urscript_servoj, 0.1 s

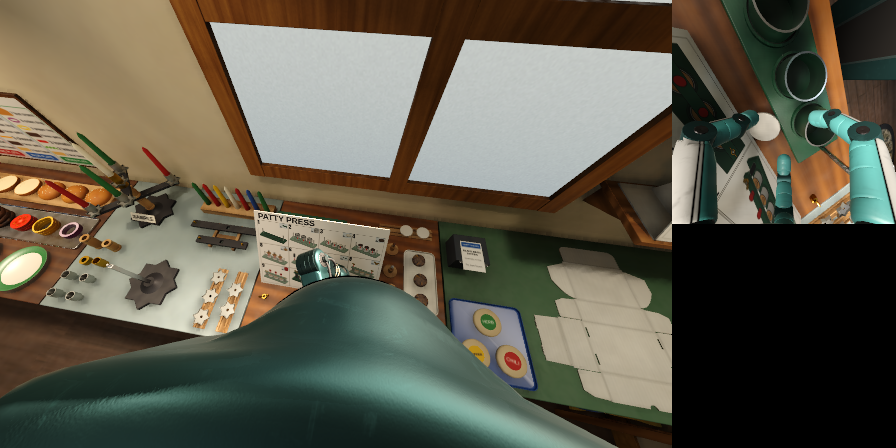R joints -27 -10 119 -32 -113 -119, 247 51 69, -35 0 -94, -59 78 22, 68, tips 0 -42 152, 36 21 152, -37 21 152. Torso joints 779. Base. Camera 96 11 838, 50 9 -86, 17 -99 0
servoj([-0.4690, -0.1809, 2.0715, -0.5638, -1.9745, -2.0824])
rq_move(138)
set_thumb([0.000, -0.042, 0.152])
set_index([0.036, 0.021, 0.152])
set_middle([-0.037, 0.021, 0.152])
set_torso([0.779])
set_base([0.000, 0.000, 0.0000])

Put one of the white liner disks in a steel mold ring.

servoj([-0.4714, -0.1866, 2.0542, -0.5588, -1.9512, -2.0743])
rq_move(139)
set_base([0.000, 0.000, 0.0004])
